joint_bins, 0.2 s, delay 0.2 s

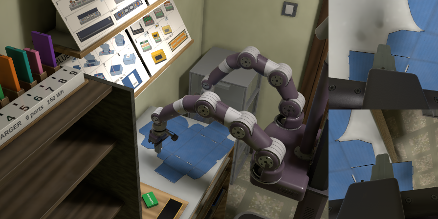R joints 1 31 29 83 -2 34 13, 504 -200 60, 7 -2 -100, -22 -98 0, 0. L joints -2 53 8 68 1 46 -12, 591 171 63, 7 -2 -100, -22 -98 0, 0. Torso joints 666. Base. Camera -89 1360 1347, 38 -70 -60, -88 -47 -1

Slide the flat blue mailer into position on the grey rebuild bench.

127 136 131 125 127 121 130 1 128 134 132 127 127 119 126 1 128 128 128 128
